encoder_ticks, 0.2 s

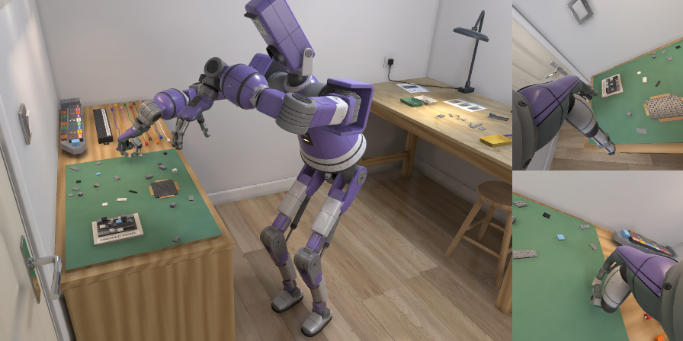R joints 74 69 -44 94 40 -81 74, 537 -489 34, 0 -1 -100, 59 -80 0, 4, tips 18 33 106, 18 60 108, 6 44 64, -10 42 57. L joints 132 16 -78 99 66 -98 79, 532 -39 250, 0 0 -100, -100 0 0, 96, tips 15 12 123, 21 -106 124, 4 -106 125, -13 -107 122. Torso joints 364. Base. Camera 1205 1005 766, -60 -66 -46, -74 67 0
2895,2836,1542,3119,2498,1127,2891,4,18,33,106,18,60,108,6,44,64,-10,42,57,3553,2232,1164,3175,2800,933,2941,96,15,12,123,21,-106,124,4,-106,125,-13,-107,122,364,0,0,2048

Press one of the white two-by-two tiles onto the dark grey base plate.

2896,2835,1542,3120,2498,1125,2891,1,18,37,104,19,55,105,6,45,63,-10,42,56,3553,2232,1164,3175,2800,933,2941,96,15,12,123,21,-106,124,4,-106,125,-13,-107,122,364,0,0,2048
